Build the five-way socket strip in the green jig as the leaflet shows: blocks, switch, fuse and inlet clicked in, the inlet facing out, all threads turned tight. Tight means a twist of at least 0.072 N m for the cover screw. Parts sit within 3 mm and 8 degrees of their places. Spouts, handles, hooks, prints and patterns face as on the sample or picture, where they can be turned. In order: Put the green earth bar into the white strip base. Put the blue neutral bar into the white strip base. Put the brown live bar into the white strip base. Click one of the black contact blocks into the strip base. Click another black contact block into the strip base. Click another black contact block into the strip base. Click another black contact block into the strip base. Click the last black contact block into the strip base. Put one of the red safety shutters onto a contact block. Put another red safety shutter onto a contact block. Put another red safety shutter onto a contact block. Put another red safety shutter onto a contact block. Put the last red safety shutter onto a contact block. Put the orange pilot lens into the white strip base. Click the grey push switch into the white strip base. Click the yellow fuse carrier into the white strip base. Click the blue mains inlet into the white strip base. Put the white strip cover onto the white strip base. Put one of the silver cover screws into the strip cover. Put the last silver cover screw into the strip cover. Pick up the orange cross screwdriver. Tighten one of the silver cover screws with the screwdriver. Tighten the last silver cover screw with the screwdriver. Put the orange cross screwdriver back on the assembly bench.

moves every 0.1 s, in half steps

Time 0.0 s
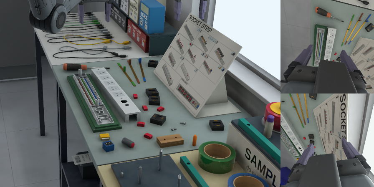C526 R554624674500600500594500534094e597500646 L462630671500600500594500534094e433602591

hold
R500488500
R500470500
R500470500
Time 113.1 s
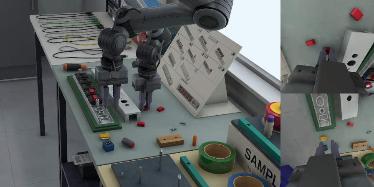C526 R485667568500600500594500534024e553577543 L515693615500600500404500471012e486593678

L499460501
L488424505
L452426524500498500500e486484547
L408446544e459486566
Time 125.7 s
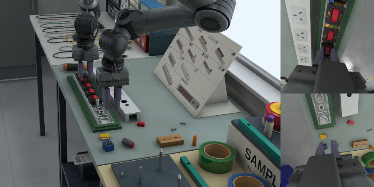C526 R486667564499600500594501534024e553576538 L457680649500600500406500466024e439572718

R534500400e503484329 L546466443500482500500
R534500397e504450339 L561486424500470500500
R531500414e495442362 L570496416501460501500
R524500436e481454383 L576500411501452501500
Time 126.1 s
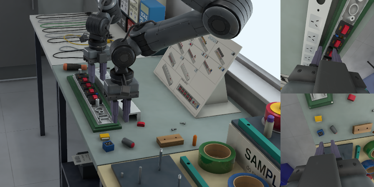C526 R494668543500600500594500533024e554569504 L471677632500600499418500443034e450585708

R512500462e480472424 L575504407501448501500
R504498486e489488470 L576504405501448501500e579562393
L578502407501448499500e606532400
L579500408501448499500e623504407
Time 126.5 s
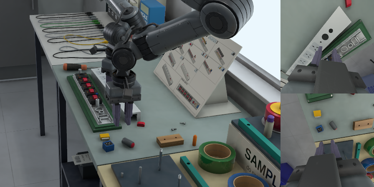C526 R495667540500600500594500534024e552565493 L486677614500600500442500419034e468598686

L576502408501446501500e623484407
L575502407501446501500e613472405
L573504411500454500500e596464406
L569506418500464500500e566474412
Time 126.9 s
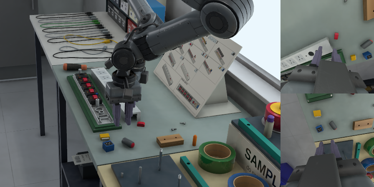C526 R495667540500600500594500534024e552565493 L505678592500600500480500402034e493593665

L552512438500478500500e531490432
L528522462e508500461
L511518485499498499500
L503508497
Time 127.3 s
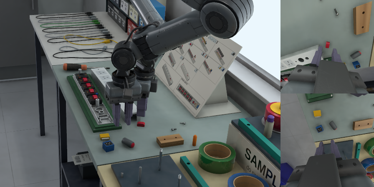C526 R495667540500600500594500534024e552565493 L511682584500600500487500401034e498592655

hold
L500500500
hold
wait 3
L499516499500498500500
